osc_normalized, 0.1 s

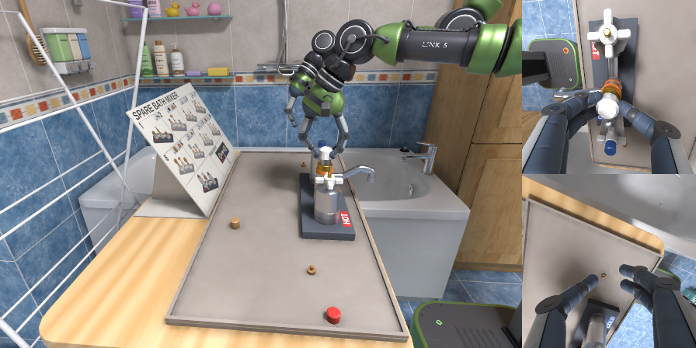R 660 -308 143, 0 0 -100, -88 -47 0, 29, tips 0 -24 146, 12 23 147, -12 23 146. L 612 -5 156, -10 1 -99, 99 -11 -11, 19, tips 0 19 144, 12 -17 145, -12 -18 146. Base. Camera 686 650 406, 11 -90 -43, -99 -11 -3

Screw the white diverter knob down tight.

[0.000, 0.000, 0.000, 0.000, 0.000, 0.000, 0.53, 0.000, 0.000, 0.000, 0.000, 0.000, 0.000, 0.000, 0.000, 0.000, 0.000, 0.000, 0.000, 0.000, 0.000, 0.000, 0.93, 0.000, 0.000, 0.000, 0.000, 0.000, 0.000, 0.000, 0.000, 0.000, 0.000, 0.000, 0.000]
